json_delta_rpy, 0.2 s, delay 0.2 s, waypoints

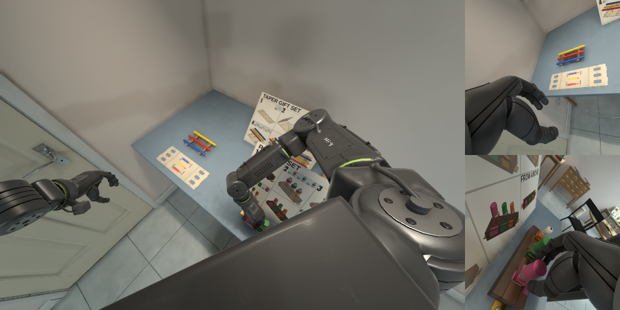R 239 -173 94, 0 1 -100, -91 -41 -1, 32, tips 13 17 105, 20 62 105, 6 62 105, -9 34 56, -18 33 50. L 424 243 319, 0 0 -100, -94 33 0, 36, tips 13 -15 104, 20 -63 105, 6 -63 105, -8 -34 55, -18 -32 50. Base. Camera 121 -25 759, 53 -22 -82, -38 -92 0

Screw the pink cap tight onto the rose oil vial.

{"right": {"position": {"x": 0.5, "y": -2.3, "z": 0.9}, "rotation": {"roll": -0.5, "pitch": 0.2, "yaw": 2.0}, "thumb": {"thumb_x": 0.1, "thumb_y": 0.3, "thumb_z": 0.0}, "middle": {"middle_x": 0.0, "middle_y": 0.1, "middle_z": 0.0}, "ring": {"ring_x": -0.1, "ring_y": -0.1, "ring_z": 0.0}, "little": {"little_x": 0.2, "little_y": 0.0, "little_z": 0.0}}, "left": {"position": {"x": -0.5, "y": -0.6, "z": 0.3}, "rotation": {"roll": 0.1, "pitch": 0.0, "yaw": 0.1}, "thumb": {"thumb_x": 0.1, "thumb_y": 0.4, "thumb_z": 0.0}, "ring": {"ring_x": -0.1, "ring_y": 0.0, "ring_z": -0.9}, "little": {"little_x": 0.6, "little_y": 0.2, "little_z": -0.2}}, "base": {"forward": 0.5, "left": 0.1, "turn_left": 0.0}}
